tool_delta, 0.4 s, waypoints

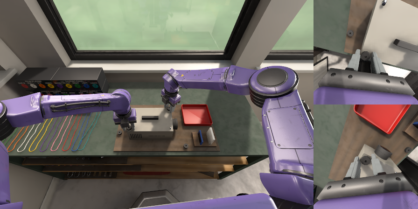R 70 597 450, 0 100 0, 64 0 -77, 34. L -141 596 327, 0 100 0, 99 0 12, 34. Base. Head -6 52. Camera 727, 0 78 62, 100 0 0

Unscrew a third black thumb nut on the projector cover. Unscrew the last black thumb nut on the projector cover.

R500500500500500618500 L499500500500500619500
